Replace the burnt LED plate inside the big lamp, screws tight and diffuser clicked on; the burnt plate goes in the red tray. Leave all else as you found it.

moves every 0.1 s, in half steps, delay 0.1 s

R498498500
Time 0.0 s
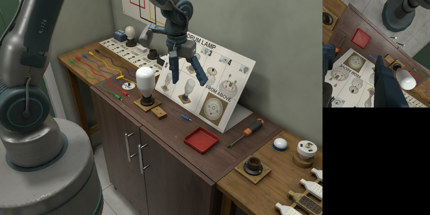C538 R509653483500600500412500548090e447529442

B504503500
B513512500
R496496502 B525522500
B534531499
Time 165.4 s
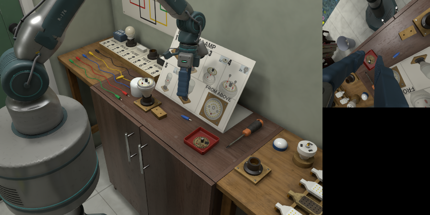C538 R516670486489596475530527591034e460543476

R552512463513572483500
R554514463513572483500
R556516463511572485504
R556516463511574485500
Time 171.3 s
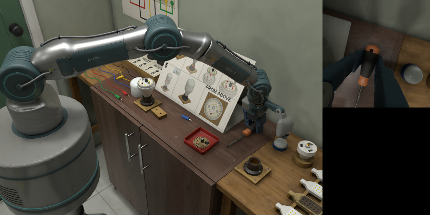C538 R589712481520597516562500421032e496599460

R494458498
R486444493502498500500
R471438486504498498500
R453434478508496498500
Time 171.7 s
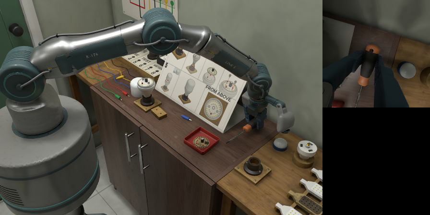C538 R588705481520597516562500422032e494592459

R434434469510494497500
R418438462512490497500
R406440459516490495500
R398442463520488495500
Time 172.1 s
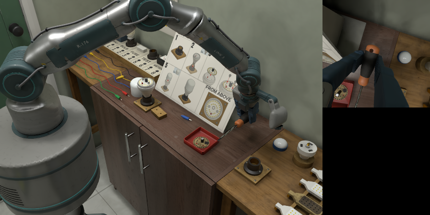C538 R576692474523594524565503424032e487571453

R390444462522486495500
R386444466526484493500
R383446470528482491500
R383448474533480490500
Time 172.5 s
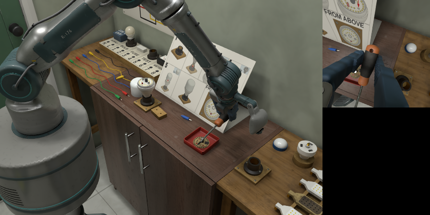C538 R554681466525588540572511432032e475552443

R381448480535478490500
R381448486539476488500
R378450496543474486500
R381454508549470484500
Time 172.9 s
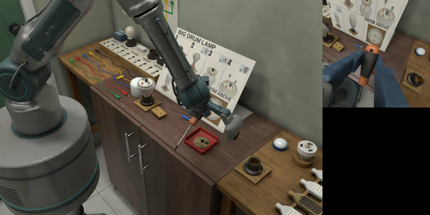C538 R529671462524574563582518446032e465543431

R387456520553468483500
R400462537555466481500
R415470554557466479500
R434480573559466481500
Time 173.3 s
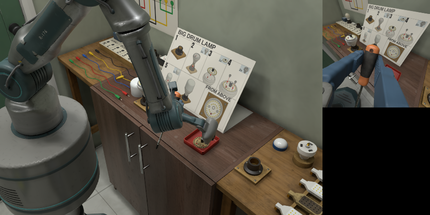C538 R504661467514541590595521476032e467548419

R457490588559466481500
R483502601555468481500
R504512608549470482500
R519516605541476486500
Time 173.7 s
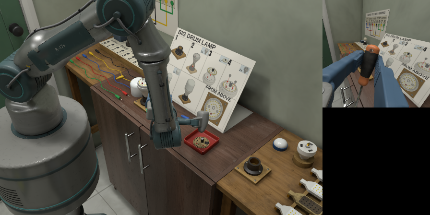C538 R498660485493502600599511506032e485570428

R529518594533482490500
R528516572522490493500
R522512545514494495500
R511506523
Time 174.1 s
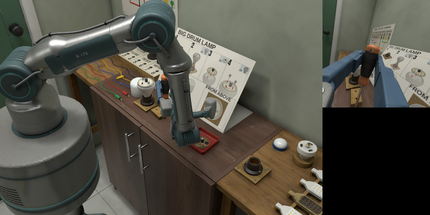C538 R503664502481484597598502520032e492583440

R504502508
R498498502502500500500
hold
hold
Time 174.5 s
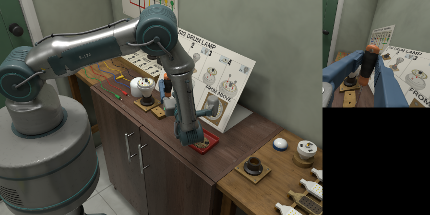C538 R505665505480481596598500520032e493586443

R498516500
R498534500
R498540500496500500500
R498532500492500498500
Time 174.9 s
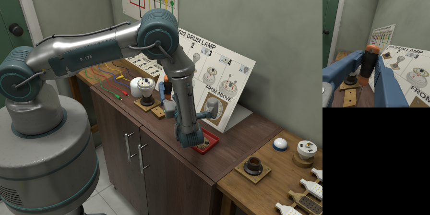C538 R505669505480481596598500521032e495590444

R496520500482500495500
R496518500468500492500
R496518500460500492500
R498518500458498490500
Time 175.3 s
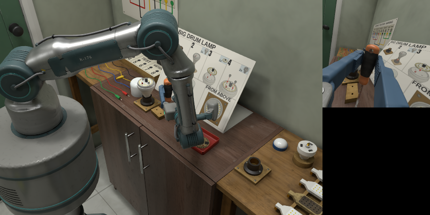C538 R505672505480490597598501520032e494587443

R498518500458498490500
R498516498456498490500
R496516498459498488500
R496514498459498488500
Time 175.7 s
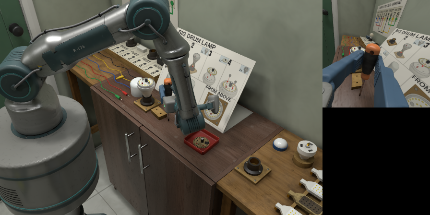C538 R505673506480517596598502520032e488573444

R496514498460498490500
R498512498458498490500
R498512498461500488500
R498510498461500488500
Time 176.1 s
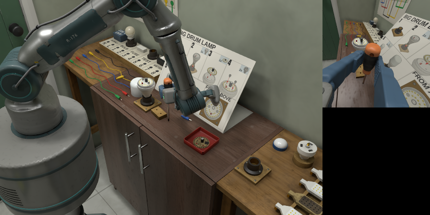C538 R505675505480544588598502521031e481560448

R496510496461498488500
R498510496460498490500
R498510496460500490500
R498510496461500488500
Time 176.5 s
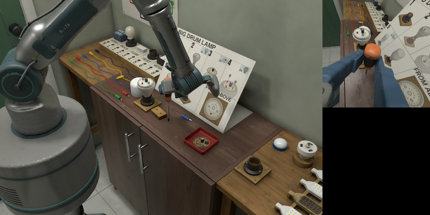C538 R505676505483566573598502521031e472549453

R498510496461500488500
R498510494460500490500
R498510494458498490500
R498510494459498488500
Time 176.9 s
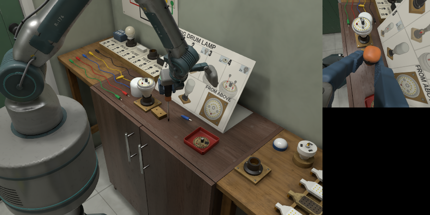C538 R505676505487583554598502520031e464542460

R496510496461500488500
R498510496460500490500
R498510496460498490500
R498510496460498490500
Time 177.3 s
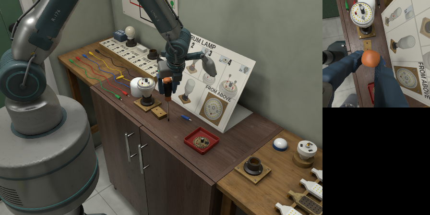C538 R505677504492595529598502520031e458539467

R496510494461500488500
R498510494463500488500
R498510494468498490500
R498510494474498493500
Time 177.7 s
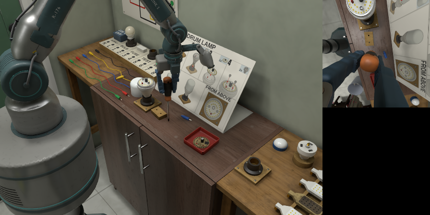C538 R505677504498600504598502520031e454538475

R498510494484500493500
R498510496492500496490
R498510494498500496500
R498510494
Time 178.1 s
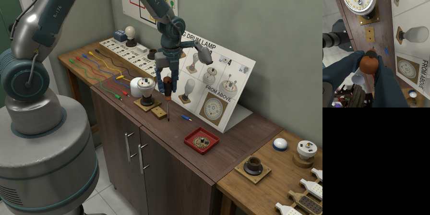C538 R505677504500600493598502520031e454539479

hold
hold
hold
R498504496
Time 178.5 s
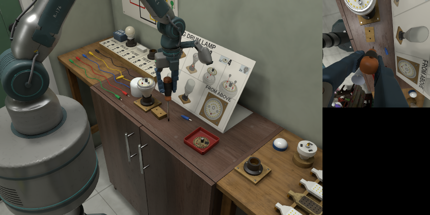C538 R505677504500600493598502520030e453539478

R498494496498498496500
R496472498498490496500
R492446504500478496500
R488422509502456496500
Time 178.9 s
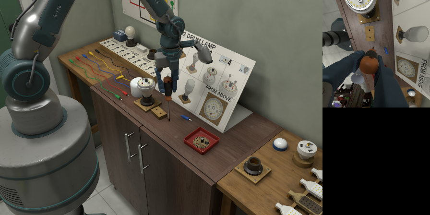C538 R505675503501600492597500523030e452538478

R481412515502434496500
R477410521500412496500
R475414523500400496500
R475422523498394496500
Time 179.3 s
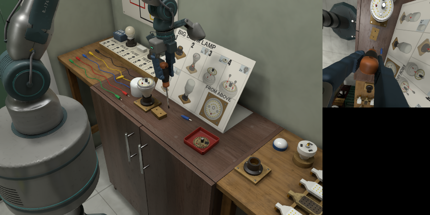C538 R502659506508600495577497564030e439529473

R475430525496392496500
R473438525494390496500
R471444525492390496500
R471450523492392496500
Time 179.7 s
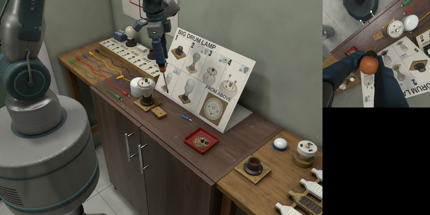C538 R497644511513599501509498600030e427522468

R471456523490392493500
R473462523488392493500
R473466525486392495500
R473472525486392495500
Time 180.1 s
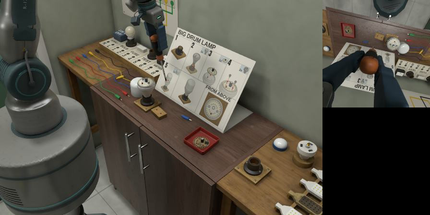C538 R491635516516599505436507576030e419519464

R471478523486390495500
R469484520486390495500
R471490523484392495500
R471496523484392497500
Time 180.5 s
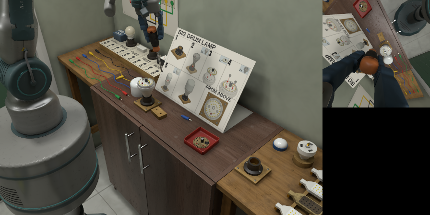C538 R486631521515599507401515506030e415518463

R471502523484390499500
R469508520484390499500
R471516521486392499500
R471526521486394503500
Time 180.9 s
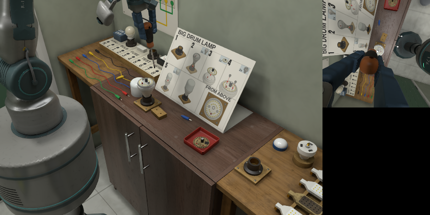C538 R480631526511599506427513432030e415519465

R473534519486400505500
R477540515488418505500
R482538509492440504500
R488528503496464502500
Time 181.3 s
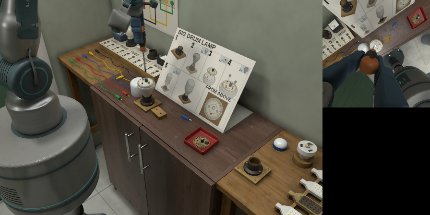C538 R475638530505600502489502401030e419521471

R492516500498484500500
R496506500500496500500
R498500500500498500500
hold
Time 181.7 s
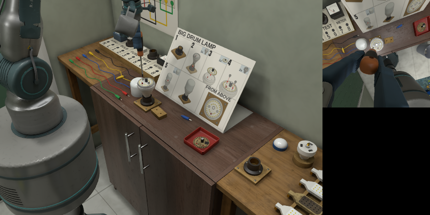C538 R473643531504600500506500400030e421522474

R498496498
hold
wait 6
R500498498
hold
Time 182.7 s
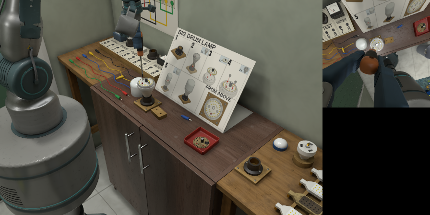C538 R473643531504600500506500400030e421522474

hold
hold
R496498500
R496502500
R498504500
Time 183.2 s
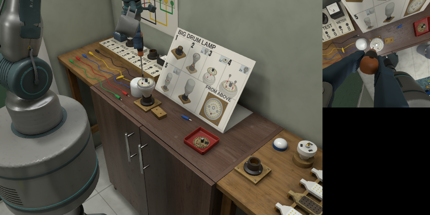C538 R473643531504600500506500400030e421522474

R498504498
R498504498
R498504498
R498506498
